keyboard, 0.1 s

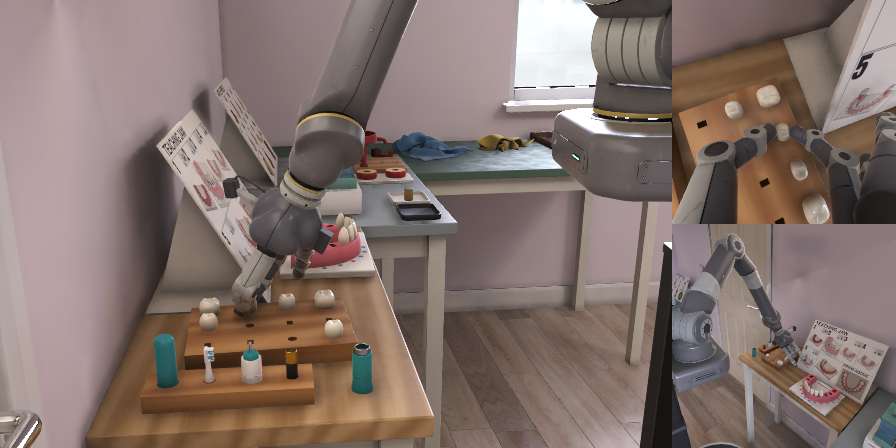R -130 384 938, -44 88 19, 31 -5 95, 16, tips 0 -22 175, 30 118 162, 0 18 177, -30 117 163. Base. Camera 435, 0 28 96, 100 2 0

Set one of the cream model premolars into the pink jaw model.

> x14 index 0 -2 1 ring 0 -1 1
